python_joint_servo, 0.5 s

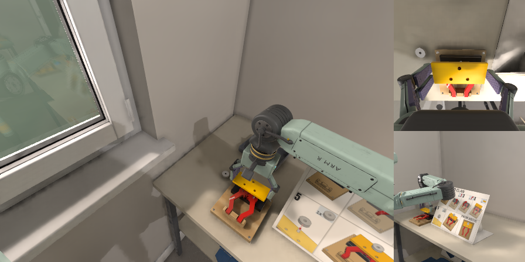R joints 58 98 -81 127 -79 92 -98, 605 41 78, 1 0 -100, -21 -98 0, 107. Torso joints 610. Base. Camera 231 40 570, 68 36 -64, 47 -89 0
arm.servo_j([1.010, 1.702, -1.417, 2.210, -1.381, 1.612, -1.711])
arm.gripper.move(0.107)
torso.move(0.610)
base.move(0.000, 0.000, 0.000)

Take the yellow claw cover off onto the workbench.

arm.servo_j([0.764, 1.740, -1.437, 2.159, -1.362, 1.587, -1.519])
arm.gripper.move(0.098)
